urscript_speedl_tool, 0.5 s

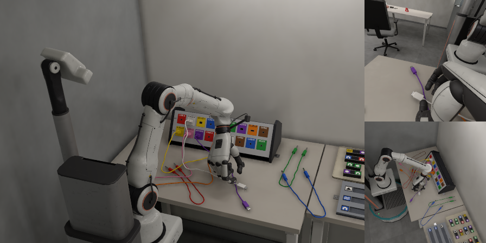R 151 1138 1497, 40 91 -13, -52 10 -85, 17, tips 24 40 154, 25 93 156, 9 62 106, -14 57 94, -30 56 85. Base. Camera 1178, -3 50 87, 100 7 0

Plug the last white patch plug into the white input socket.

speedl(in_tool([0.002, 0.015, 0.081, 0.15, -0.04, -0.30]), a=5)
rq_move(225)
set_thumb([0.000, 0.000, 0.000])
set_index([0.000, 0.000, 0.000])
set_middle([0.000, 0.000, 0.000])
set_ring([0.000, 0.000, 0.000])
set_little([0.000, 0.000, 0.000])
set_base([0.000, 0.000, 0.000])
